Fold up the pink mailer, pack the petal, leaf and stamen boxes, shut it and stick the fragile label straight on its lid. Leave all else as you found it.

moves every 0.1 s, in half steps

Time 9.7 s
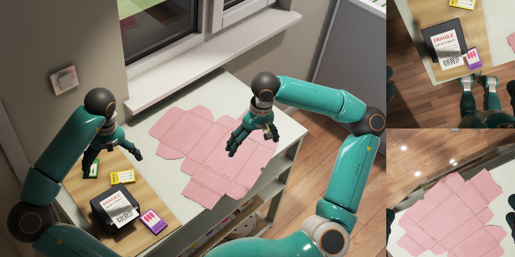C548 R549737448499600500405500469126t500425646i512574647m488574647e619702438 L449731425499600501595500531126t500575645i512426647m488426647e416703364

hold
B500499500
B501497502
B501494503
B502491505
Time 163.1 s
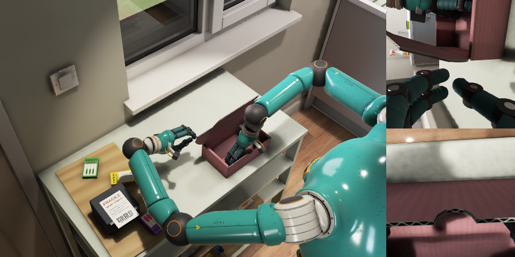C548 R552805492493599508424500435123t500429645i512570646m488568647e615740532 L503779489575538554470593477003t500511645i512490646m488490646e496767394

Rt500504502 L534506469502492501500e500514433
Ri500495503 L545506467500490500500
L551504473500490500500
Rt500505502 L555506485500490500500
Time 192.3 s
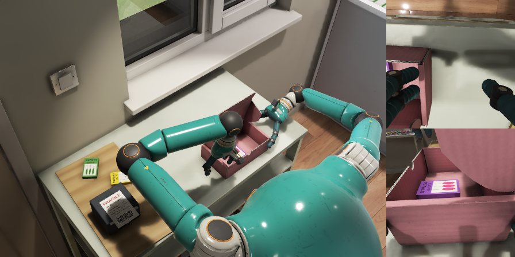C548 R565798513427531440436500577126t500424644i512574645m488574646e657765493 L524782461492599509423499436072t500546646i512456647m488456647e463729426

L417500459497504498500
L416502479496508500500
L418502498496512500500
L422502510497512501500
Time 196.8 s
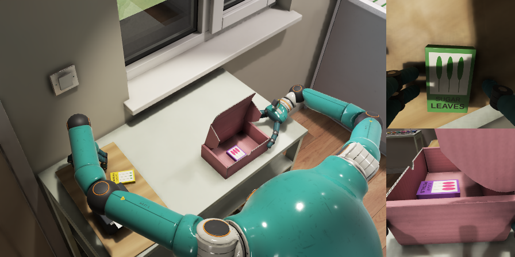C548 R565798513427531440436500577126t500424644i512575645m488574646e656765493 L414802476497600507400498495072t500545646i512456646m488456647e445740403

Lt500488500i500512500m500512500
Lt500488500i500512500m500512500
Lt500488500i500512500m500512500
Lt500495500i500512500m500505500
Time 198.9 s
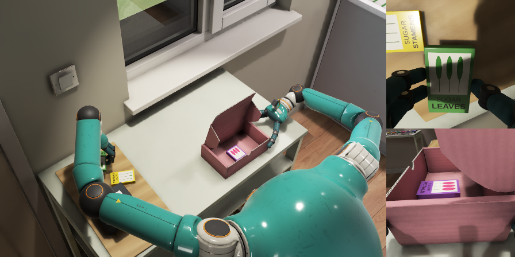C548 R565798513427531440436500577126t500424644i512575645m488574646e656765493 L426791475496600508401497488046t500530645i512466646m488468647e442735397

L598488484502484501500
L601490487502482501500
L603488488503482499500
L603490488503484499500
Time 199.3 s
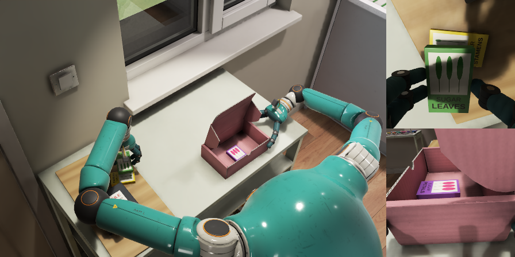C548 R565798513427531440436500577126t500424644i512575645m488574646e656765493 L448789472494599509403496475046t500530645i512466646m488468647e440734392

L600490488503484499500e501492506
L600490488503482499500
L601488487502482501500
L601488487502484501500
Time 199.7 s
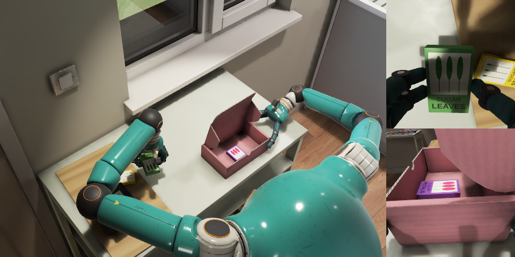C548 R565798513427531440436500577126t500424644i512575645m488574646e657765493 L471786469491599511407496463046t500530645i512466646m488468647e441733395

R500500500 L600490488503484499500
L600490488503482499500
L600488488502482501500
L600488488502484501500
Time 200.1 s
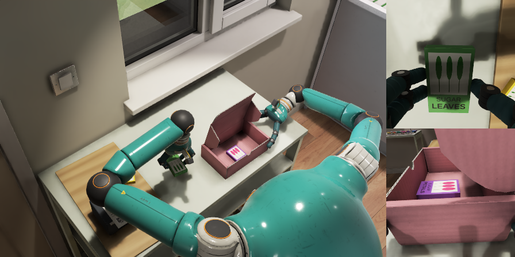C548 R565798513427531440436500577126t500424644i512575645m488574646e657765493 L493784467489599511413496451046t500530645i512466646m488468647e446733405

L600490488504484500500
L601490487504482500500e545492562
L602490489502482501500e555486566
L601490494502482501500e562470566
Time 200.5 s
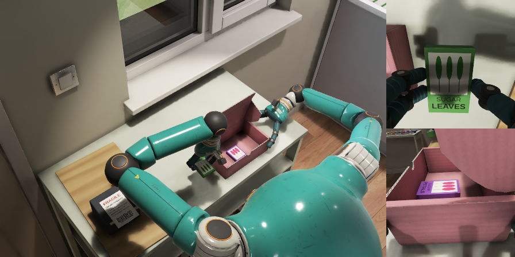C548 R565797513427531440436500577126t500424644i512575645m488574646e656765493 L516781464487598513420497440046t500530645i512466646m488468647e456732419

L594494508503486499500e566470564
L581500529503492499500e568486558
L571502545
L564504555502500501500
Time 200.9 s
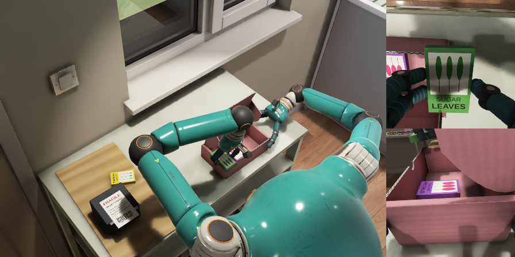C548 R565798513427531440436500577126t500424644i512575645m488574646e657765493 L534782472485598513423497436046t500530645i512466646m488468647e471728433

L563508557
L562506559503500499500
Rt500524507m500480505 L560506558504500500500
L560506558
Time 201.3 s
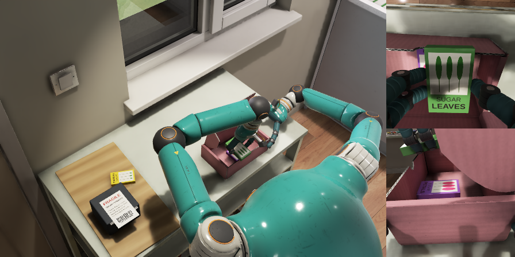C548 R565798513427531440436500577126t500424644i512575645m488574646e656765493 L547783485484598515423497436046t500530645i512466646m488468647e487729441

L547504545
L522502521
hold
hold
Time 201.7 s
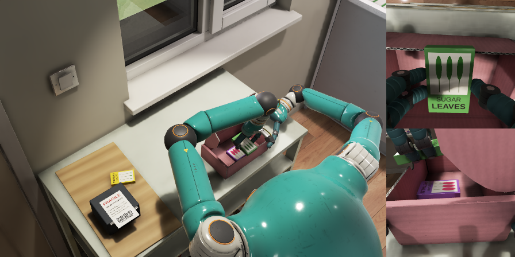C548 R565798513427531440436500577126t500424645i512575645m488574646e656765493 L552783489484598515423497436046t500530645i512466646m488468647e495729444

L498500499502500501500
hold
hold
L490510515498500499500
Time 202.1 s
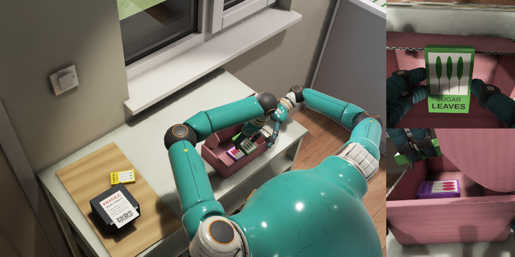C548 R565798513427531440436500577126t500424645i512575645m488574646e657765493 L551784489484597516423497436046t500530645i512466646m488468647e495729444

L483524530497500498500
L487540525493500493500
L492550512491500492500
L495552504491500492500e498528499
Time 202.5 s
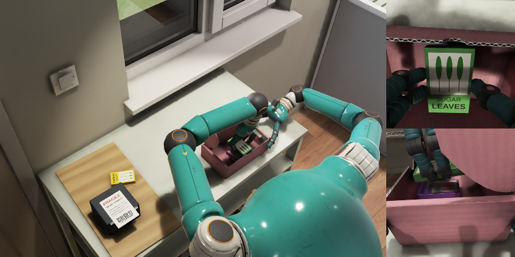C548 R565798513427531440436500577126t500424645i512575645m488574646e657765493 L549793494488599510423497436046t500530645i512466646m488468647e495734444

L499546502493500493500
L499536502496500495500
L500526500497500498500
L500512500
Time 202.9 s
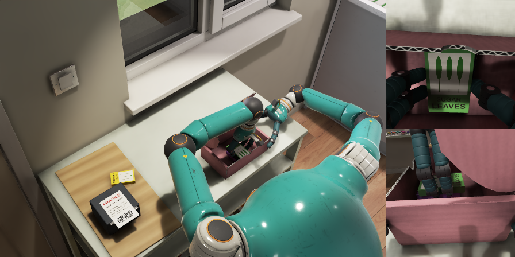C548 R565798513427531440436500577126t500424645i512575645m488574646e656765493 L549800494491599506423497436046t500530645i512466646m488468647e495739443

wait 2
Lt500496499i500501500m500506499
Lt500501500i500501500m500501500
Lt500502500i500498500m500498500
Lt500502500i500497500m500497500
